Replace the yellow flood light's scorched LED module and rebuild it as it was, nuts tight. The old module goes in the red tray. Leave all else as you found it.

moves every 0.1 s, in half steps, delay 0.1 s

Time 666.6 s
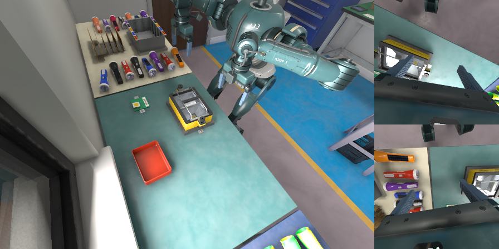C553 R501628462500600499560499420110e481585533 L552630385500600500560500420110e624586366

hold
B501502499
B504506497
B508511493
B512517490
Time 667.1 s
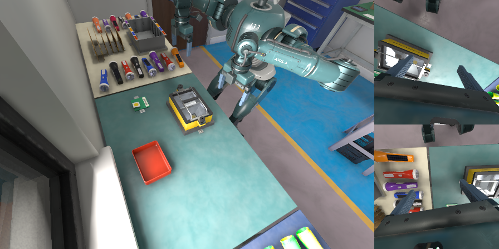C553 R501627461500600499559499419110e481585532 L551630384500600500559500419110e623586364

B515523487
B518527484
B521530482
B523533480
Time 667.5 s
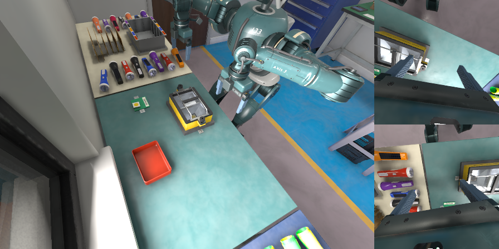C553 R500627453500600499556499417110e483585526 L547630374500600500556500417110e619586353

B524535479
B525535479
B525535479
B524534479
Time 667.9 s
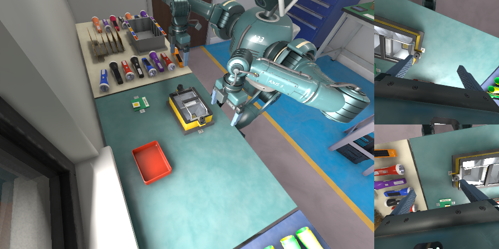C553 R497628441500600499550499414110e486585515 L540630359500600500550500414110e610586334

B522532480
B519529483
B517525485
B514521488
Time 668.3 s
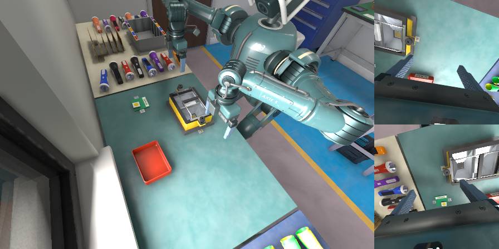C553 R495628430500600499546499411110e487585505 L533630346500600500545500411110e601586316

B511515491
B507510494
hold
hold
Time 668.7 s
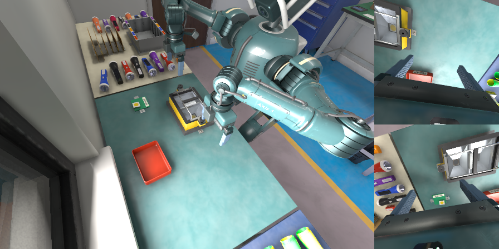C553 R494628426500600499543499410110e488585499 L529630340500600500543500410110e596586308

hold
hold
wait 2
E500501
E498510
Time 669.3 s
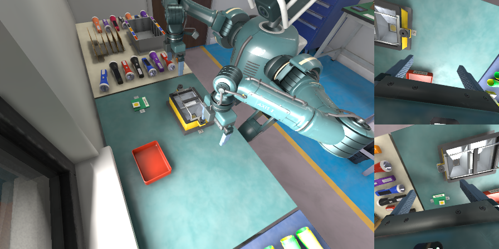C553 R494628426500600499543499410110e488585499 L530630340500600500543500410110e596586308

E494523
E493529
hold
hold
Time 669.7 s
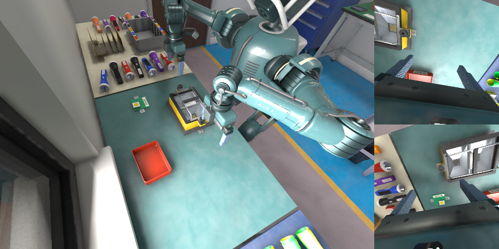C553 R494628426500600499543499410110e488585499 L530630340500600500543500410110e596586308

hold
hold
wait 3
R504508497500508500460 L498506514500510500460
R509516495500516500460 L494510531500520500460
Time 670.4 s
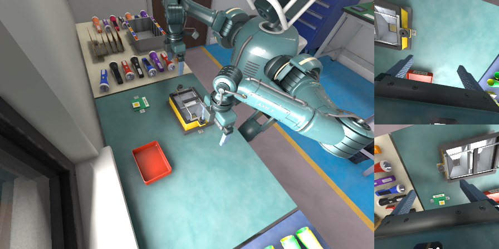C553 R494628426500600499543499410110e488585499 L530630340500600500543500410110e596586307

R513524495500524500460 L492516545500528500460
R514528493500530500460 L493520552500534500460
R515532492500532500460 L493520556500536500460
R517532493500532500460 L492520558500538500460
